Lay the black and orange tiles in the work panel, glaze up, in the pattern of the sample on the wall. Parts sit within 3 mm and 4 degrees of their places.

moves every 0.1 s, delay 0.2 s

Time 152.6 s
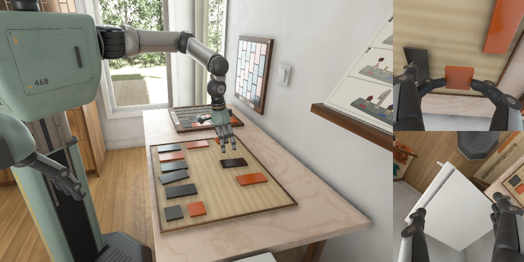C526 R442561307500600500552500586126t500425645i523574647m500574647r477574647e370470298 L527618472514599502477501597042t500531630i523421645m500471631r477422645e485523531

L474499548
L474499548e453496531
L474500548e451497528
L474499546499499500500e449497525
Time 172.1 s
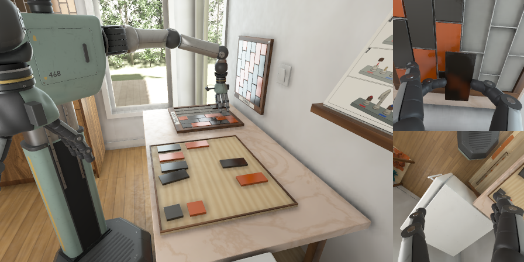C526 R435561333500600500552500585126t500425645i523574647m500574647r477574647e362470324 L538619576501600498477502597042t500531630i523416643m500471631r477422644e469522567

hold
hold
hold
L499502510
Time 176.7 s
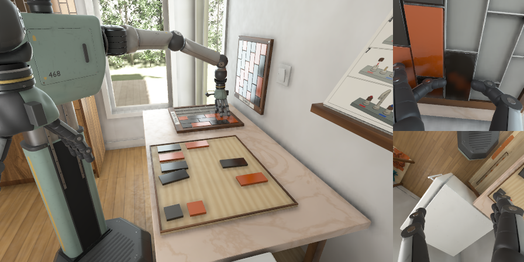C526 R435561333500600500552500585126t500425645i523574647m500574647r477574647e363470324 L539629583501600497476503597043t500531630i523401632m500471631r477402633e475524562

Lt500504501i500501501m500496501
Li500500499
Lt500503500i500499499m500497501r500501500
L499498500t500503500
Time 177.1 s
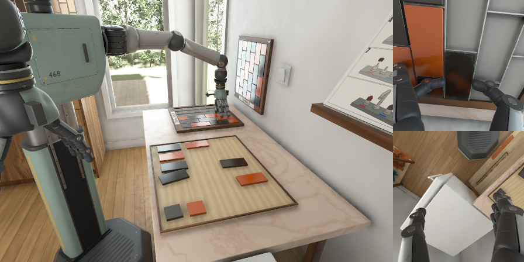C526 R435561333500600500552500585126t500425645i523574647m500574647r477574647e363470324 L539629583501600497476503597047t500534630i523402633m500468631r477403634e475524562

L498492500r500499499
L498485499t500500501
L497479494t500499500i500497497m500501500r500495496
L494477485t500498499i500496496m500502499
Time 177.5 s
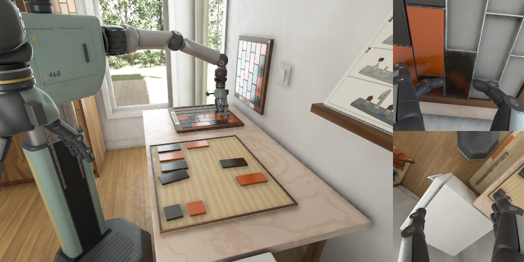C526 R435561333500600500552500585126t500425645i523574647m500574647r477574647e363470324 L539626583501600497476503597052t500536630i523403634m500466631r477406636e473524563

L488483472t500498499
L485491460t500498499i500493494r500496496
L483496454501501500500i500494495r500496497
L483498452i500494494
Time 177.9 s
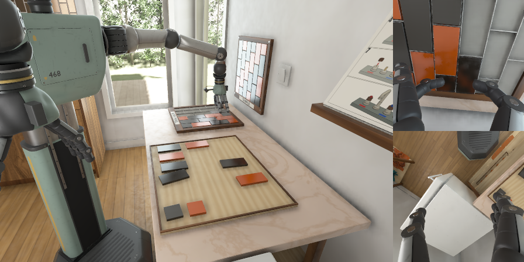C526 R434561333500600500552500585126t500425645i523574647m500574647r477574647e362470324 L535620572501600497476503597048t500534629i523403634m500468631r477403634e466522569

L482499450i500497498
L482499450r500496496
L481499451500500501500i500498498r500496496
L481499451i500499499
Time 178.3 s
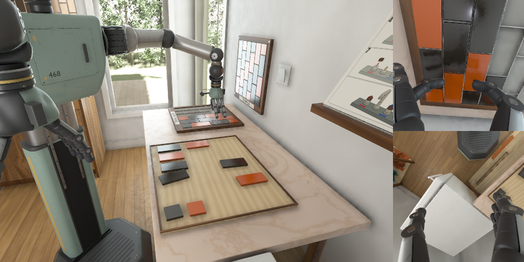C526 R435561333500600500552500585126t500425645i523574647m500574647r477574647e363470325 L528620550501600498476502597047t500533629i523399630m500468630r477401632e462522571

L482499450500500500500
L482499451
L482499452
L482499450
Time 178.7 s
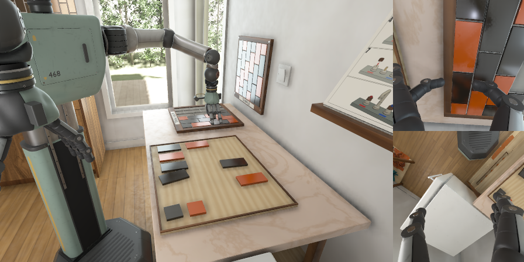C526 R435561333500600500552500585126t500425645i523574647m500574647r477574647e363470325 L520620529501600499476501597047t500533629i523397629m500468630r477401633e466522569

L483501450500500500500
Re501500500 L482504450e527497478
L482507451
L483508452500500500500
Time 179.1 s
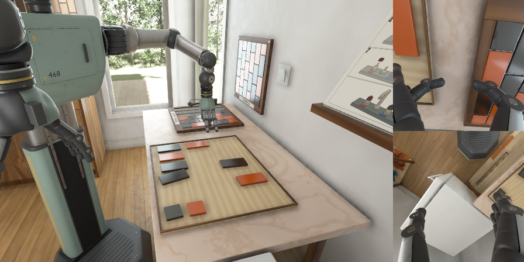C526 R435561333500600500552500585126t500425645i523574647m500574647r477574647e363470325 L513621507500600500476500597047t500533629i523397629m500468630r477401633e475521562

L481511454
L484509456
L487507464
L490505475
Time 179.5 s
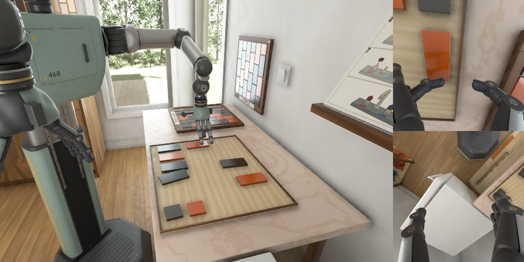C526 R435561333500600500552500585126t500425645i523574647m500574647r477574647e363470325 L506625487500600500476500597047t500533629i523397629m500468630r477401633e487522550

L493502485e510499485
L496500494
L499499498
hold
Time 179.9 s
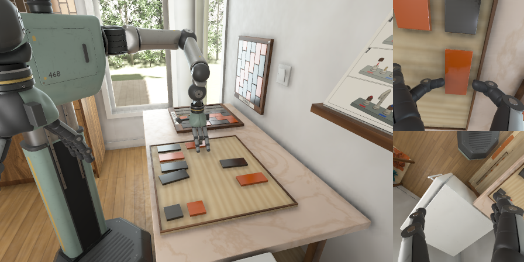C526 R435561333500600500552500585126t500425645i523574647m500574647r477574647e362470325 L504627480500600500476500597047t500533629i523397629m500468630r477401633e491522543

hold
hold
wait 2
L499499501
hold
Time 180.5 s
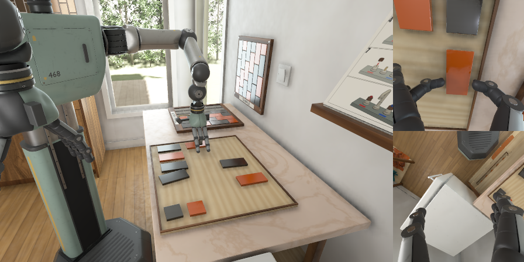C526 R435561333500600500552500585126t500425645i523574647m500574647r477574647e362470325 L504627480500600500476500597047t500533629i523397629m500468630r477401633e491522543

hold
L499500500m500499501
L499504500t500502502m500497504
L498508500
L498509501501500500500
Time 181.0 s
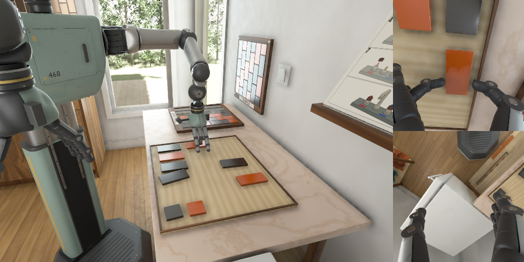C526 R435561333500600500552500585126t500425645i523574647m500574647r477574647e362470325 L504627480500600500476500597048t500533629i523397629m500468631r477401633e491522543

L498507501t500501501
L499504500
L499502500t500501501
Lt500501501
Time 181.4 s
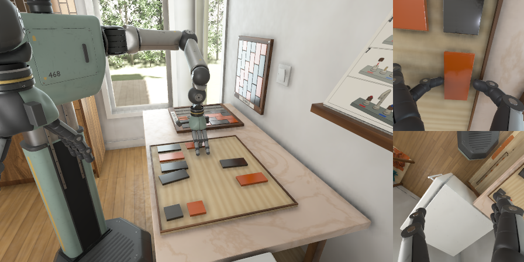C526 R435561333500600500552500585126t500425645i523574647m500574647r477574647e362470325 L503631480500600501476499597053t500535631i523397629m500465634r477401633e492523542

L499500500
hold
hold
Lt500499498m500502498
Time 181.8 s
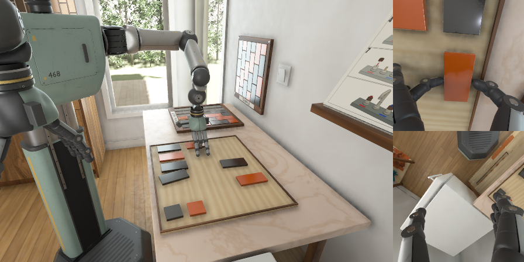C526 R434561333500600500552500585126t500425645i523574647m500574647r477574647e362470325 L503631480500600501476499597053t500535632i523397629m500465634r477401633e492523542

Lt500495497m500505496
Lt500492497m500509496
Lt500497500m500502500
Lt500500501i500502501m500503500r500497497
Lt500500501i500504504m500504500r500499499
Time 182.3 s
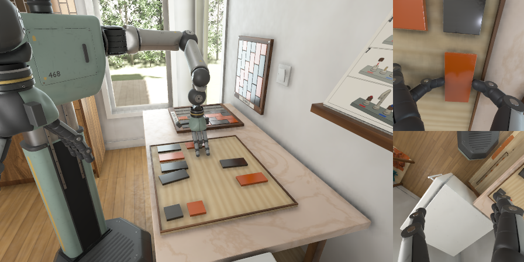C526 R435561333500600500552500585126t500425645i523574647m500574647r477574647e362470325 L503631480500600501476499597045t500532630i523397629m500469632r477401633e492524542

Lt500499500i500506505m500505499
Lt500498499m500504498r500499500
Li500502502r500499499
Lt500496497m500505497r500499499
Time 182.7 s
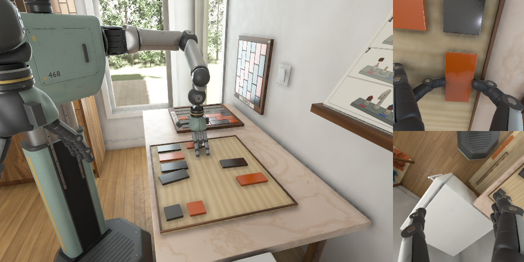C526 R435561333500600500552500585126t500425645i523574647m500574647r477574647e362470325 L503631480500600501476499597045t500533631i523404635m500470632r477403634e492524542

L499498500i500497498r500501501
L499493500r500503502
L499486501t500495499m500505499r500502502
L500478503t500494499m500506499
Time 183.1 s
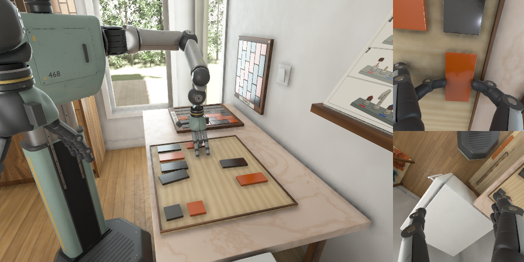C526 R435561333500600500552500585126t500425645i523574647m500574647r477574647e362470325 L503630480500600501476499597043t500532629i523403634m500471630r477403634e492523542

L500473508i500501501m500507498r500502501
L501474520t500494498i500502501m500509497r500501501
L502482534t500494498i500502502m500511497r500501501
L503490545499500500500t500493497i500502502m500512496r500503502
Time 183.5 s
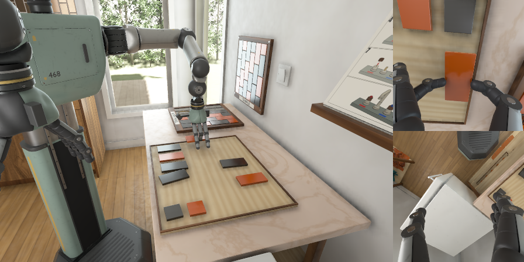C526 R435561333500600500552500585126t500425645i523574647m500574647r477574647e362470325 L504620484500600501476500597042t500531629i523403634m500470631r477406636e488520548

L504496552i500505503r500502501
L504499555t500492497i500503502m500513495
L504500553m500514495r500503502
L505500553500500500500t500491497i500498499m500515494r500506504
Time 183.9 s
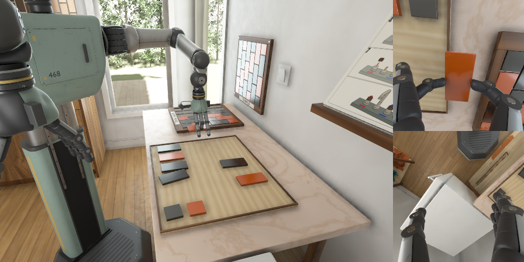C526 R435561333500600500552500585126t500425645i523574647m500574647r477574647e362470325 L506618505500600499476501597042t500531629i523410639m500471631r477408637e472521564

L505499552
L504499553t500490496i500498499m500517493r500505503e467506517
L503499552500500499500t500489495m500518492r500504502e469504516
L504500553499500499500i500502501r500504502e475499512
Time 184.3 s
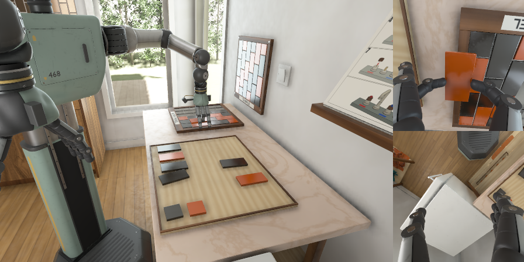C526 R435561333500600500552500585126t500425645i523574647m500574647r477574647e363470325 L508618528500600499476501597042t500531630i523409638m500471631r477413641e457523574

L503500554r500504502e481493509
L504500552r500505502e486493507
L504501552500500500500
L504503550i500497498r500504502
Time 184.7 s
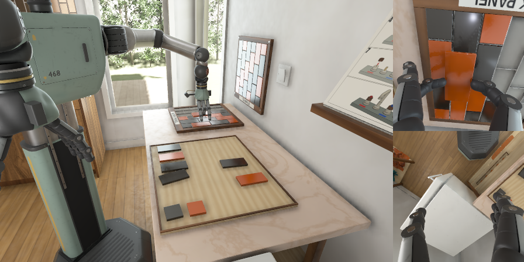C526 R435561333500600500552500585126t500425645i523574647m500574647r477574647e363470324 L510619551500600497476503597042t500531630i523414642m500471631r477418643e447521579

L504504547
L502506539500500499500
L502505528
L500503516
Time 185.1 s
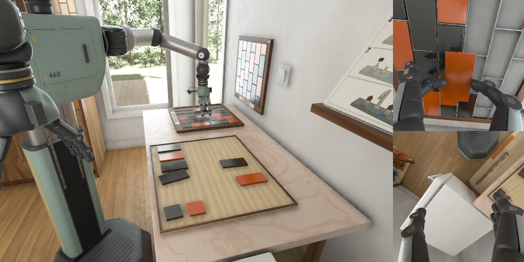C526 R435561333500600500552500585126t500425645i523574647m500574647r477574647e363470325 L512621572501600497477503597042t500531630i523415642m500471631r477421645e445520580

L499502507
hold
L499499500
hold
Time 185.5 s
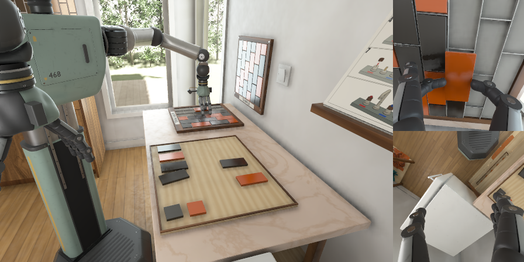C526 R435561333500600500552500585126t500425645i523574647m500574647r477574647e363471325 L512623576501600497477503597042t500531630i523414642m500471631r477422645e446520579

hold
hold
hold
L498498498
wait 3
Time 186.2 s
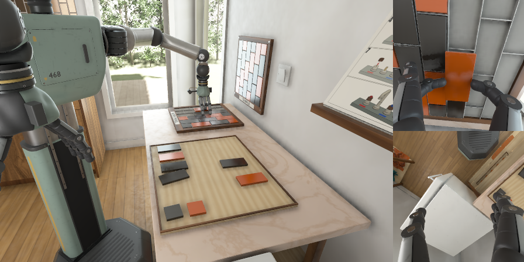C526 R435561333500600500552500585126t500425645i523574647m500574647r477574647e363470325 L512623576501600497477503597042t500531630i523414642m500471631r477422645e445520579

Li500496498r500490495
hold
Lr500491495
Li500497498r500491494
Li500495497r500491494
Lr500491494
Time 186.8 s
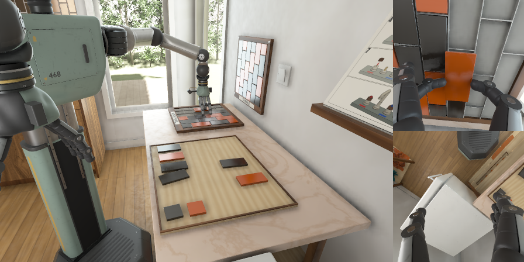C526 R435561333500600500552500585126t500425645i523574647m500574647r477574647e363470325 L512623576501600497477503597042t500531630i523411640m500471631r477412640e445520579

Li500497497r500492494
Li500497497
hold
hold
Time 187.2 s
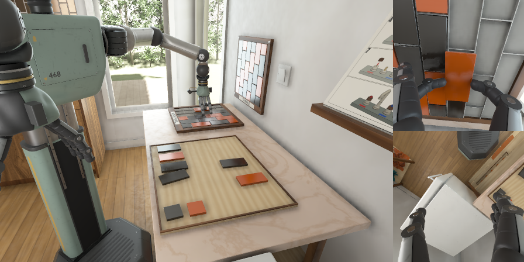C526 R435561333500600500552500585126t500425645i523574647m500574647r477574647e363470325 L512623576501600497477503597042t500531630i523409638m500471631r477401633e445520579

L499505500
L499510500500500501500
L499511500
L500510500
